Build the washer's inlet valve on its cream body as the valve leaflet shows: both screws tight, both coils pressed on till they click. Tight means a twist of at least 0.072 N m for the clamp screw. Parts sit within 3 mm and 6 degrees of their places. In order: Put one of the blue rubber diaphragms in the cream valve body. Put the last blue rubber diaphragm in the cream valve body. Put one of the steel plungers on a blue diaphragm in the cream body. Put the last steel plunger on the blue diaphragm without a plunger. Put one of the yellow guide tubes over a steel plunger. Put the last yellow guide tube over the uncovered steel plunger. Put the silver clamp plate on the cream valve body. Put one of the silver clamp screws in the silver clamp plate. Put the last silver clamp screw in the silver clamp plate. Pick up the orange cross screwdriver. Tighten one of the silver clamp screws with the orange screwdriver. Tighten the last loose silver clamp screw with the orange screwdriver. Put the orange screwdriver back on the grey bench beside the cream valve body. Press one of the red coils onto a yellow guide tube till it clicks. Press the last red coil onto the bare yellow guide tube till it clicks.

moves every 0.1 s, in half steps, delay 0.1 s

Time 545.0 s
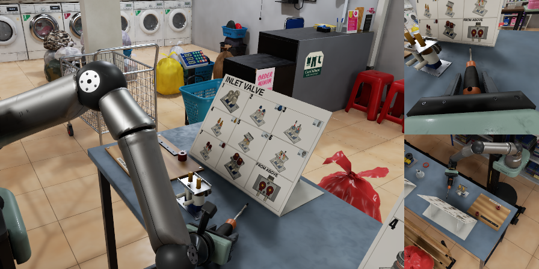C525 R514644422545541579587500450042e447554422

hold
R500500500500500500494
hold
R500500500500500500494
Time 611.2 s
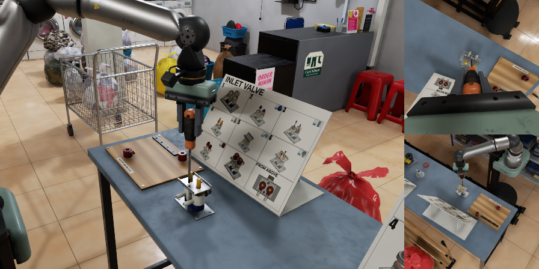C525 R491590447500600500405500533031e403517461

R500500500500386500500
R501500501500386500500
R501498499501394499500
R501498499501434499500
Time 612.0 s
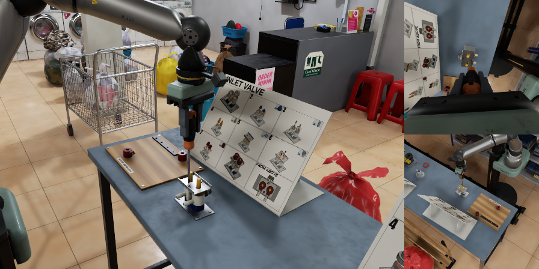C525 R492590447500600501434500425031e403513451

R500508500
R499514499
hold
R500504500
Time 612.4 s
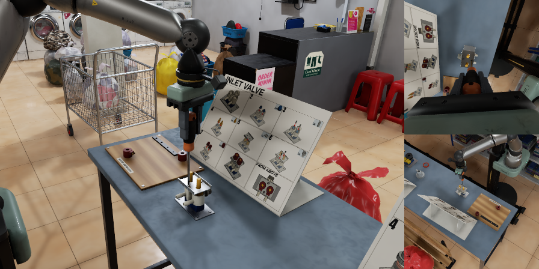C525 R491591447500600501434501425031e403513451

hold
hold
R499504501500526500500
R496504501500558500500e497506521
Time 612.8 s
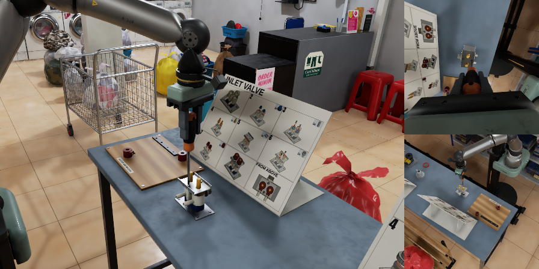C525 R491591447500600501428501430031e403513452

R497506503499586501500
R497506503499606501500
R497506503501616501500
R499506501501618501500e503520540
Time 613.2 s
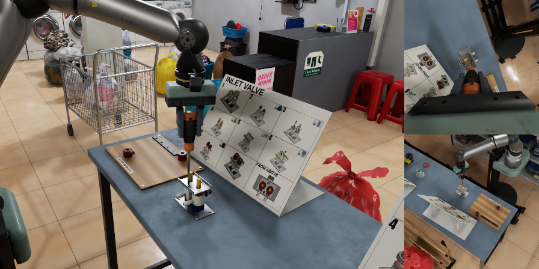C525 R491591447501600500400501499031e403515458

R500506503500616503500
R498506504499618501500
R498506504500618500500e503528543
R500506503500618500500
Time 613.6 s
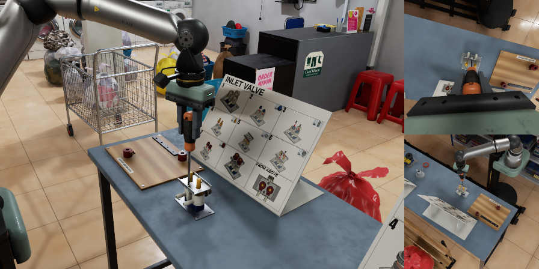C525 R491591447500600500428500570031e403519465

R501506504499618501500
R500506503500616500500e509534540
R501506501500618500500
R501506501500618500500e510540539
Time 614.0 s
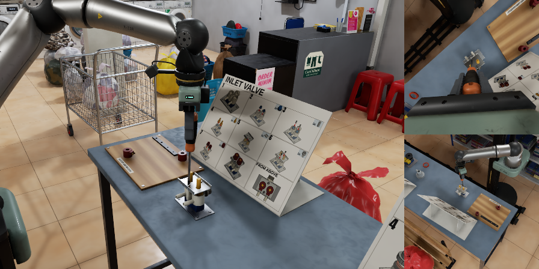C525 R491591447500600501521500598031e405527475

R501506501500618500500
R501504501499618499500
R501506501497618500500e514544533
R503506500499618501500
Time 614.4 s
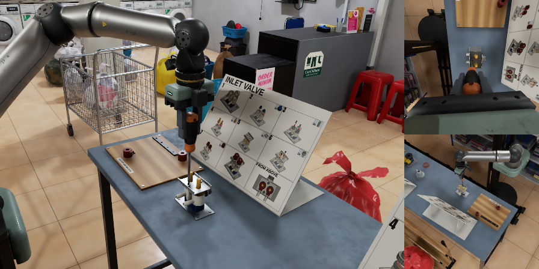C525 R491591448500600501590500544031e408536482

R503504500499618501500e514544528
R500504500497618500500
R500504500497616500500e511542525
R500504500497612500500
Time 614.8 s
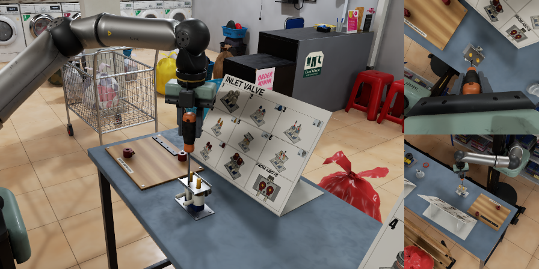C525 R491591448500600501591500458031e411544487

R500504500499596501500e510536515
R500504500499570501500
R501496499499528501500
R503490500499488501500
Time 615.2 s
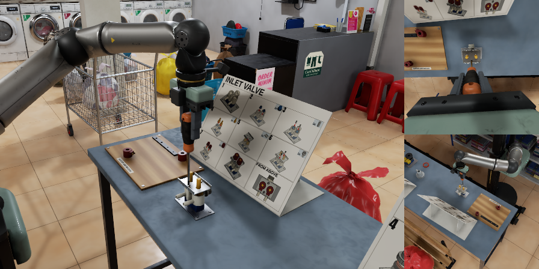C525 R492591448500600501559501419031e413549488

R501490499499442499500e493480493
R500496500500404497500e486470491
R499500501500388500500
R500498500500386500500e487464482
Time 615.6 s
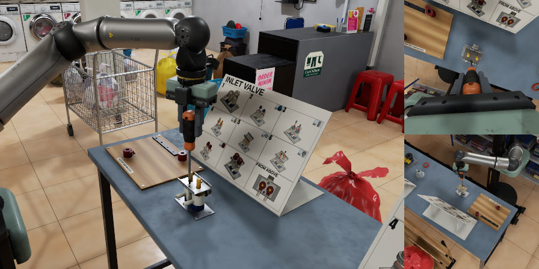C525 R492590447500600500592500460031e411545487

R501498501500386500500
R499500501500386500500e487464479
R499498501500386500500
R499500501500384500500e487464474
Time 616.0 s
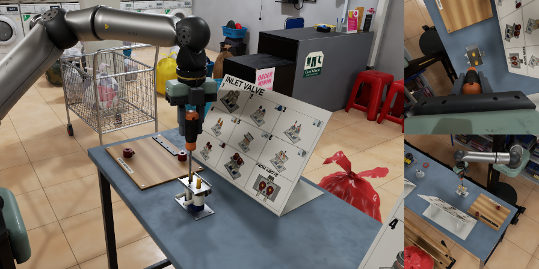C525 R492590448500600500583500555031e407534481

R499500499500384500500
R499498499500386500500e489466470
R499498499500386500500
R500500500500386500500
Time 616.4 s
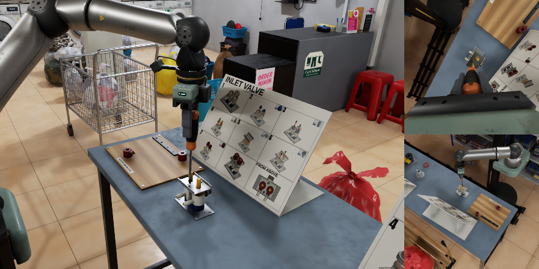C525 R491590447500600500509500600031e405526474

R500498500501386501500e494470466
R500498500500386500500
R500500500501386499500
R499498499501386499500e495476464
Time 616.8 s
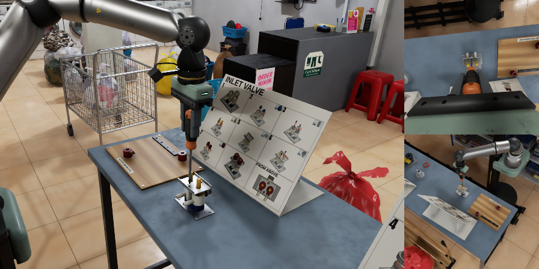C525 R491590447500600500429500570031e404519465

R500498497500386500500
R500500500500386500500
R501500499501386499500
R500500500500386500500e499486472
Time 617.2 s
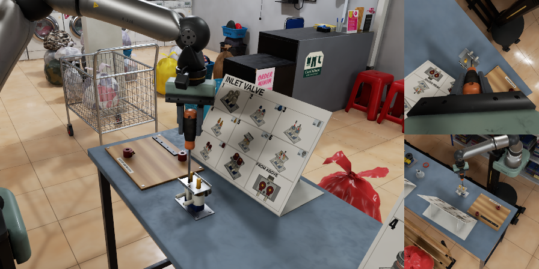C525 R491590447500600501400500500031e403516459

R500498500500386500500
R501500501501392499500
R501498499501434499500
hold
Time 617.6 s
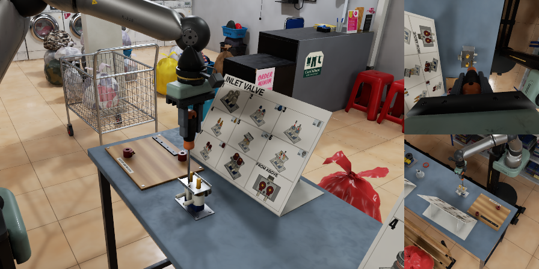C525 R492590447500600501433500426031e403513451

R500500503500498500500
R500500500
R500502500
R499508499
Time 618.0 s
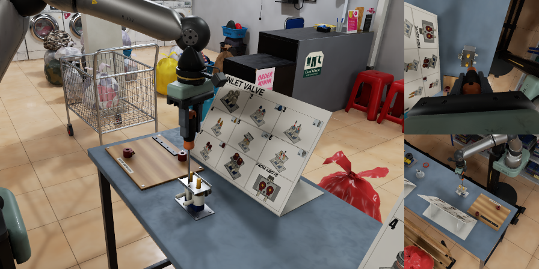C525 R492590447500600501434500425031e403513451

R499512499
R500508500
R500506500
hold
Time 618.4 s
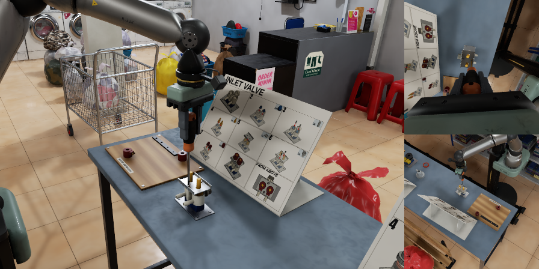C525 R491591447500600501434501425031e403513452

hold
R499506501500526500500
R497506503500558500500
R497506503499586501500e498512531
R499506501499606501500
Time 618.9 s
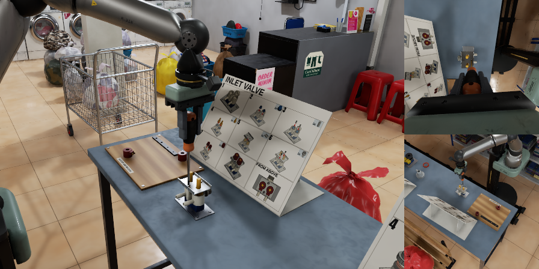C525 R491591447501600500415501448031e403514455

R499506501500614500500
R499506501501618501500e502520538
R500506503501618501500
R498506504499618501500
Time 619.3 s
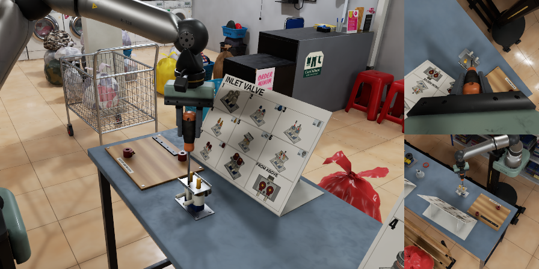C525 R491591447500600501405500532031e403518463

R500506503500618500500e503528543
R500506503500618500500
R500506503499618501500
R500506503500616500500e509534540
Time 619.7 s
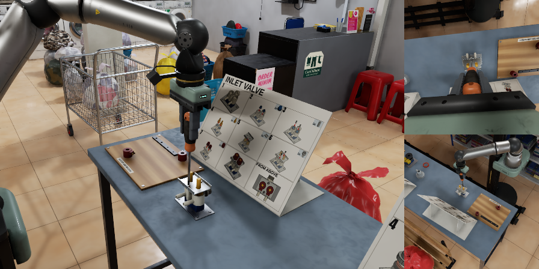C525 R491591447500600500466500594031e404523471

R501506501500616500500
R503506503500618500500e512540540
R501506501500618500500
R501506501500618500500e511542533
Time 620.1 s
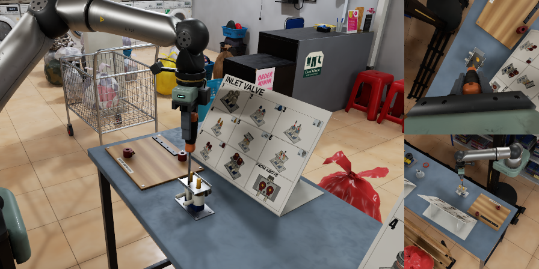C525 R491591448500600501552500585031e407531479

R501506501500618500500
R501506501497616500500e512542529
R501506501497618500500
R501506499499618501500e514544525
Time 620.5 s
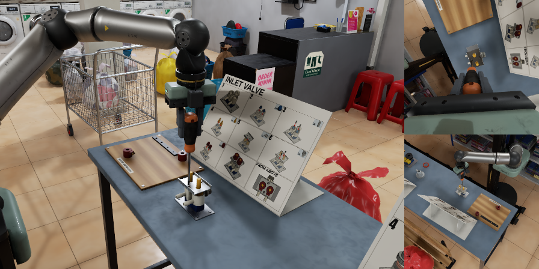C525 R491591448500600501597500524031e409538483

R501506499500618500500
R500506500499614501500e513540521
R500504500497594500500
R500504500499568501500
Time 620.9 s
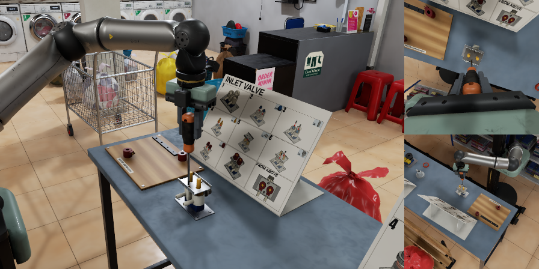C525 R491591447500600501574501433031e412547488

R501496499500530500500
R503490500500488500500e503500497
R503490500499442499500e496486493
R500496500499404499500e488472489
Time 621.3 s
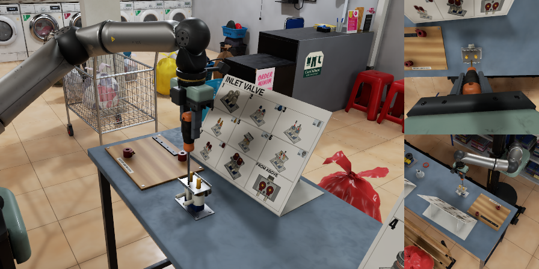C525 R492590447500600501568501427031e412547488

R499498501500388500500
R500500503500386500500e487462482
R500500500500386500500
R499498501500386500500e486464478
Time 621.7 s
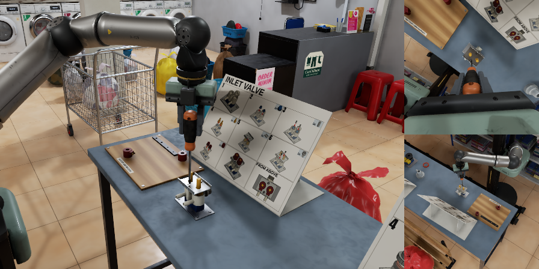C525 R492590448500600500600500503031e409538484

R497498500500386500500
R499500501500384500500e487464474
R500498500500384500500
R500498500500386500500e490466471
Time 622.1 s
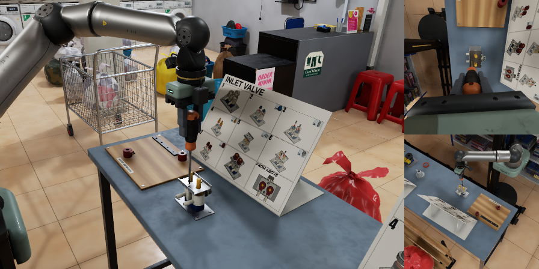C525 R491590448500600500560500580031e406530478

R499498499501386499500
R499500499500386500500e491468465
R499500499500386500500
R500500500500386500500e495472464
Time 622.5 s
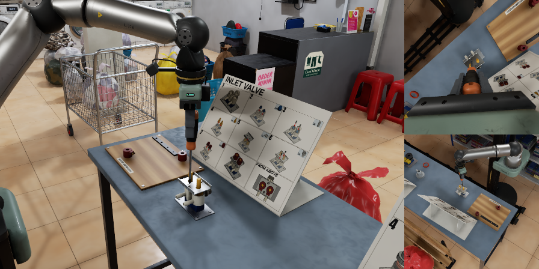C525 R491590447500600500476500597031e404523470

R500498497500386500500
R500498500500386500500
R500498500500384500500e496478466
R500500500501386499500
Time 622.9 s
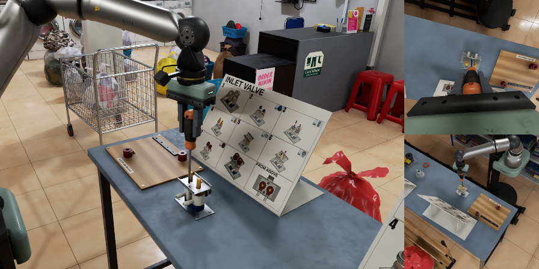C525 R491590447500600500410500543031e403517462

R500500500501386499500
R500498497500386500500e501486467
R501500499500386500500
R501500501500394500500
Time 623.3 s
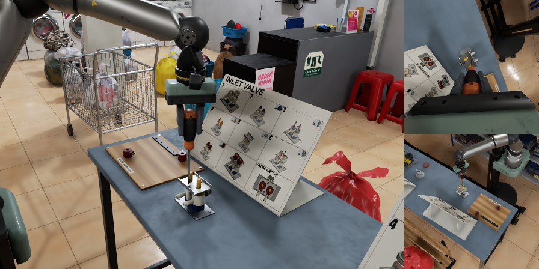C525 R491590447500600500410500457031e403514454

R500498500501434499500
hold
R500500500500496500500
hold
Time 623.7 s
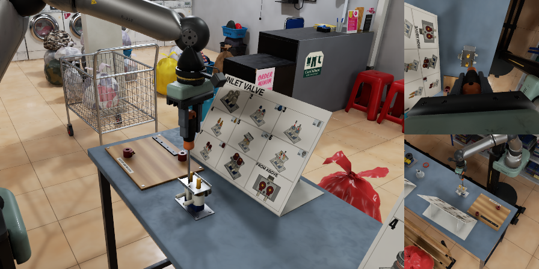C525 R491590447500600501434501425031e403512451

hold
R500508500
R500514500
R500510500
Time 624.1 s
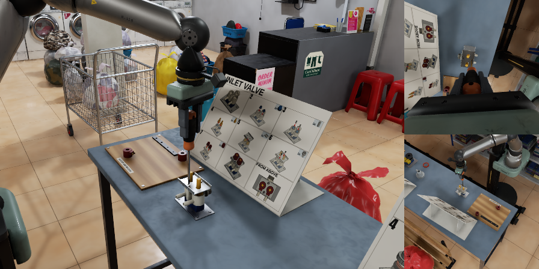C525 R491591447500600500434500425031e403513452

R500506500
hold
hold
R499506501500528500500
R497506500500558500500e499508523
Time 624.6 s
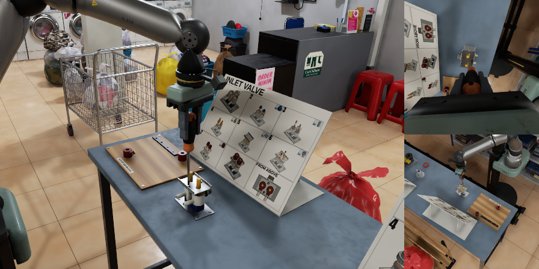C525 R491591447500600501432501427031e403513452

R499506501500586500500
R497506503499606501500
R499506501499616501500
R499506501501618501500e503520540
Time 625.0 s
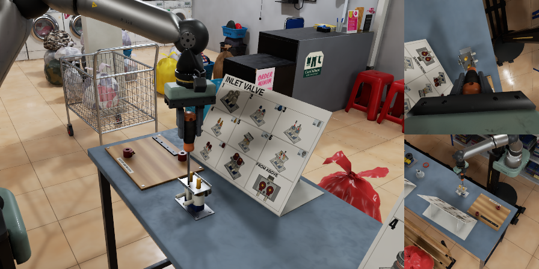C525 R491591447500600500401500487031e403515459

R499506501501618501500
R498506504499616501500
R500506503499618501500
R500506503500618500500e506532543
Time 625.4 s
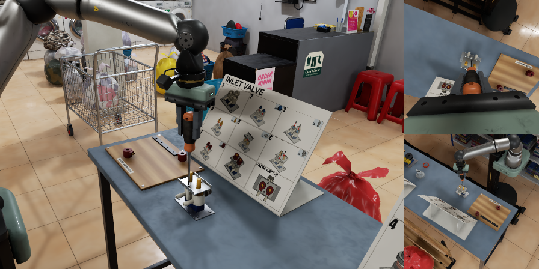C525 R491591447500600500428500570031e403520467

R500506503500618500500
R500506503500618500500
R501506501500616500500e512538540
R501506501500616500500
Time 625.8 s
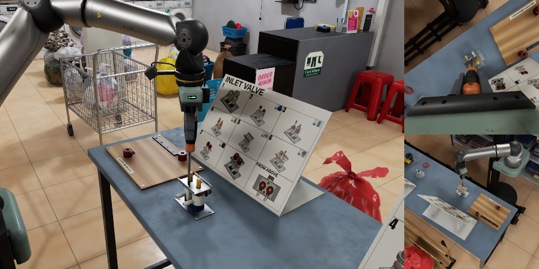C525 R491591447500600501510499599031e405527475

R503506503499618501500
R501506501500618500500e514542533
R501506501500618500500
R501506501497618500500e514544531
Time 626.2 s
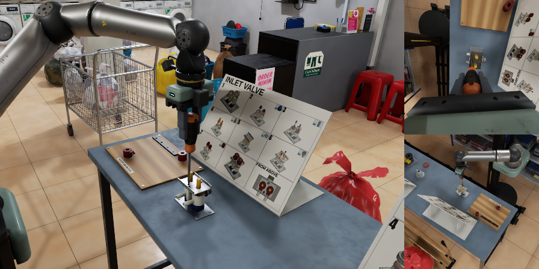C525 R491591448500600501584500554031e408536482

R503506500497616500500
R501506499499618501500e514544525
R501506499500618500500
R500506500497614500500e513540521
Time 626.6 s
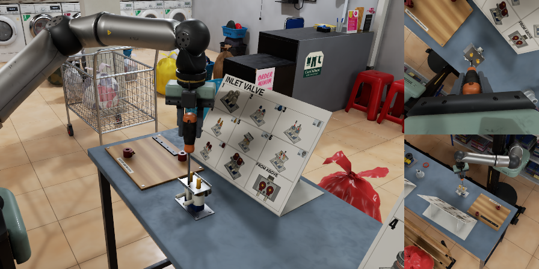C525 R491592447500600501595501468031e411544486

R500506500497594500500
R500504500497568500500
R501498499500530500500e505514503
R501490499500490500500
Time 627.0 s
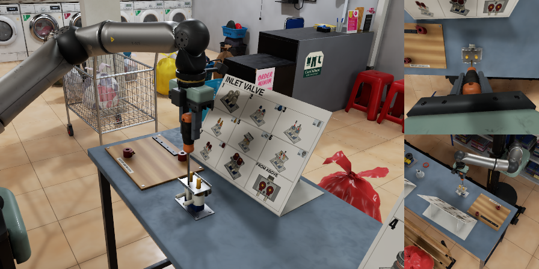C525 R491592447500600501559501419031e413549488

R503490500499442499500
R500494500499402499500e489468488
R499498501500388500500
R499500501500386500500e487464482
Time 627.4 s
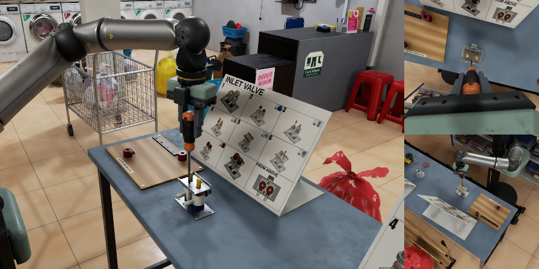C525 R492590447500600500587500451031e411545487

R500498500500386500500
R501500501500386500500e489464478
R499498501500386500500
R499500501500386500500e487464474
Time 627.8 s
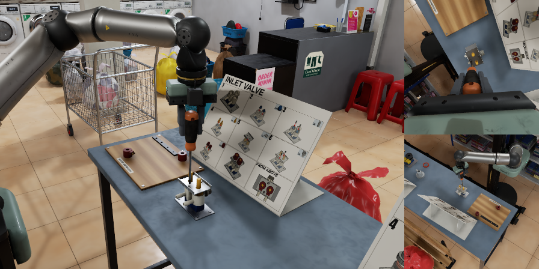C525 R492590448500600500589500546031e407534481

R497500500500386500500
R499500499500384500500e490466471
R499498499500386500500
R500498500500386500500
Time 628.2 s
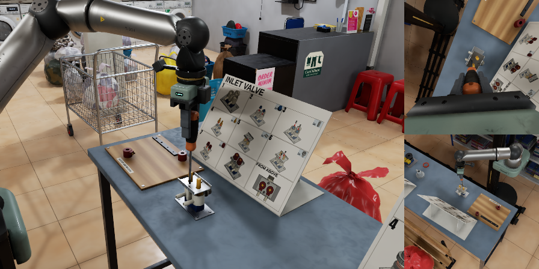C525 R491590448500600500531500595031e405528476

R499498499500386500500e492470464
R500498500500386500500
R500500500500386500500e497474463
R500498497501384501500
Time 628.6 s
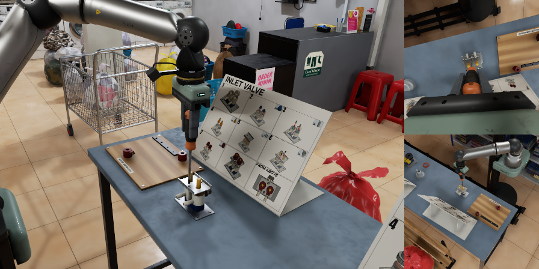C525 R491590448500600500437500578031e403520466

R500500497500384500500e498478464
R500500500501386499500
R500500503501386499500
R501498499500386500500e499484469
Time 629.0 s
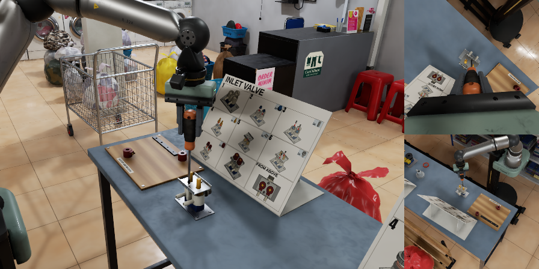C525 R491590447500600500400500500031e403515457

R501498499500386500500
R500500500501394499500
R501500499501436499500
R500500500500478500500
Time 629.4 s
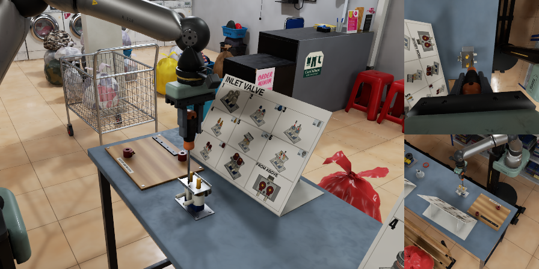C525 R491590447500600500427500432031e403513452

hold
hold
hold
hold
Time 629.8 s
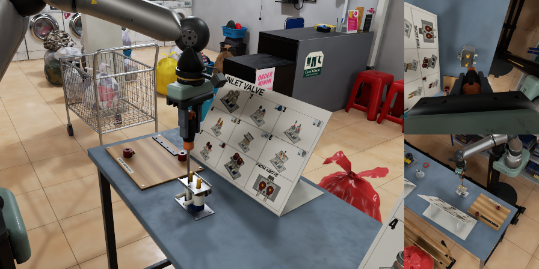C525 R491590447500600500434500425031e403512452

R501506501
R501514501
hold
R500506500
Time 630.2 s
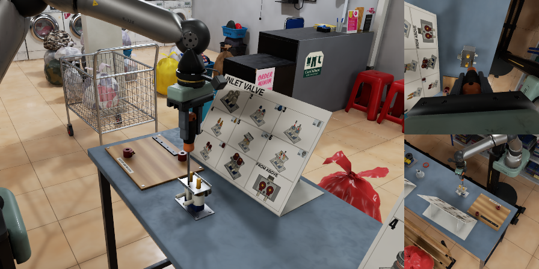C525 R492592447500600500434500425031e403513452

hold
hold
R499506501500526500500
R497506500500558500500e497508521
R496506501500584500500
